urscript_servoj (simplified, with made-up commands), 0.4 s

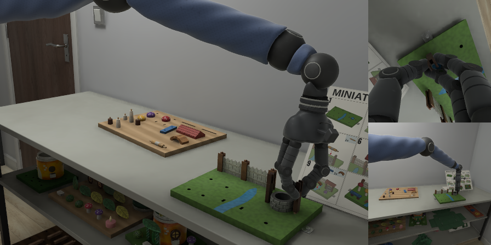R joints -43 108 -41 36 -32 68 -57, 240 -1250 76, -14 3 -99, -66 75 12, 0, tips 0 -11 176, 15 16 179, -15 0 174. Torso joints 608. Base. Camera -589 -1388 475, 85 44 -30, 47 -88 2
servoj([-0.7528, 1.8929, -0.7161, 0.6245, -0.5562, 1.1831, -0.9995])
rq_move(255)
set_thumb([0.000, -0.011, 0.176])
set_index([0.015, 0.016, 0.179])
set_middle([-0.015, 0.000, 0.174])
set_torso([0.608])
set_base([0.000, 0.000, 0.0000])

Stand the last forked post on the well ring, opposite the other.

servoj([-0.7693, 1.8859, -0.7014, 0.6216, -0.5444, 1.1797, -0.9901])
set_thumb([0.000, 0.008, 0.167])
set_index([0.015, -0.009, 0.168])
set_middle([-0.015, -0.007, 0.170])
